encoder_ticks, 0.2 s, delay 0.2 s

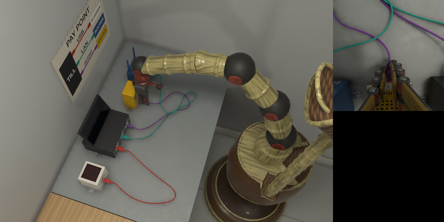R joints -5 23 13 83 0 60 -2, 671 52 54, 1 0 -100, -12 99 0, 9. Torso joints 69. Camera 234 709 1408, 21 -42 -88, -90 -43 -1
1996,2313,2194,2994,2048,2729,2020,9,69

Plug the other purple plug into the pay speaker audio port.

1996,2322,2191,2983,2049,2734,2021,0,69
